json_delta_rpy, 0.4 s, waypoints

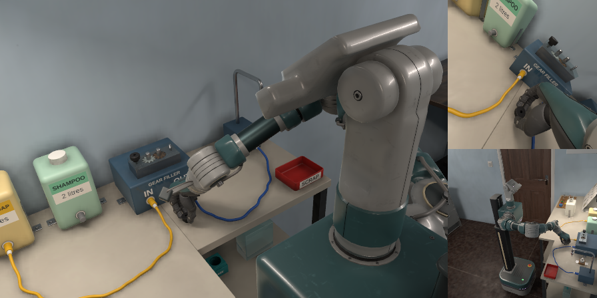R 554 12 821, 0 0 -100, 99 11 0, 18, tips 15 31 124, 24 63 125, 6 64 125, -10 43 56, -22 42 51. Base. Camera -149 300 1491, 73 -43 -54, -55 -83 -7

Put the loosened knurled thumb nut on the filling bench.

{"arm": {"position": {"x": -0.5, "y": -0.1, "z": -5.2}, "rotation": {"roll": 0.0, "pitch": 0.0, "yaw": -0.1}, "grip": 0.03, "thumb": {"thumb_x": 0.3, "thumb_y": 17.1, "thumb_z": -6.0}, "index": {"index_x": -1.8, "index_y": -9.9, "index_z": -3.0}, "middle": {"middle_x": -0.2, "middle_y": -8.5, "middle_z": -3.3}, "ring": {"ring_x": -0.1, "ring_y": -0.3, "ring_z": 0.0}, "little": {"little_x": 0.4, "little_y": 0.0, "little_z": 0.0}}, "base": {"forward": -0.1, "left": 0.0, "turn_left": 0.0}}
